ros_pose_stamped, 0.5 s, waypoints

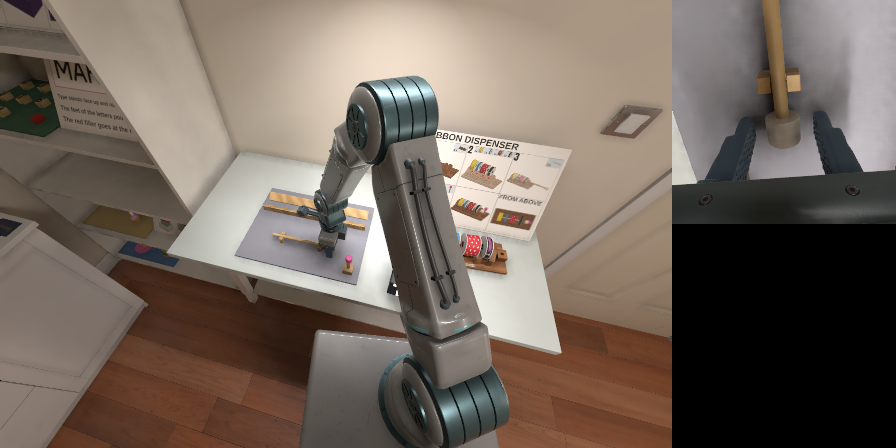R 458 218 830, 0 0 -100, 99 -16 0, 47. Base. Camera -3 158 1568, 60 6 -80, 10 -99 0
pose: {position: {x: 0.4579, y: 0.2181, z: 0.8303}, orientation: {x: -0.761, y: -0.649, z: -0.001, w: 0.002}}
gripper: {position: 0.0469}
base: {forward: 0.0000, left: 0.0000, turn_left: 0.000}

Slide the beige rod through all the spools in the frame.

pose: {position: {x: 0.4579, y: 0.2181, z: 0.8423}, orientation: {x: -0.765, y: -0.644, z: 0.000, w: 0.000}}
gripper: {position: 0.0000}
